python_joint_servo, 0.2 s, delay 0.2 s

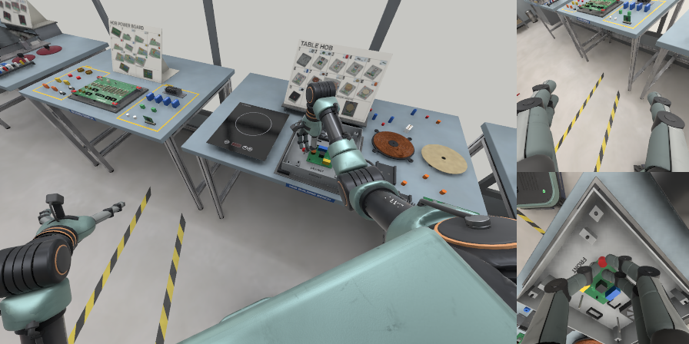R joints 39 23 69 19 -109 -9, 583 -420 961, 0 0 -100, 100 0 0, 3, tips 0 -12 145, 12 12 147, -12 5 145. L joints -6 15 139 0 -80 91, 508 294 1067, 80 13 -59, -2 -97 -24, 126, tips 0 75 145, 12 -74 147, -12 -74 147. Torso joints 782. Base. Head -22 52. Camera 123 -28 1537, 57 -23 -79, -37 -93 0
right.servo_j([0.676, 0.408, 1.202, 0.338, -1.897, -0.151])
right.gripper.move(0.003)
right.move_thumb(0.000, -0.012, 0.145)
right.move_index(0.012, 0.012, 0.147)
right.move_middle(-0.012, 0.005, 0.145)
left.servo_j([-0.102, 0.255, 2.421, 0.001, -1.395, 1.582])
left.gripper.move(0.126)
left.move_thumb(0.000, 0.075, 0.145)
left.move_index(0.012, -0.074, 0.147)
left.move_middle(-0.012, -0.074, 0.147)
torso.move(0.782)
base.move(0.000, 0.000, 0.000)
head.move(-0.384, 0.908)

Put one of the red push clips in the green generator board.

right.servo_j([0.684, 0.441, 1.168, 0.359, -1.881, -0.570])
right.gripper.move(0.000)
right.move_thumb(0.000, -0.007, 0.143)
right.move_index(0.012, 0.006, 0.145)
right.move_middle(-0.012, 0.006, 0.146)
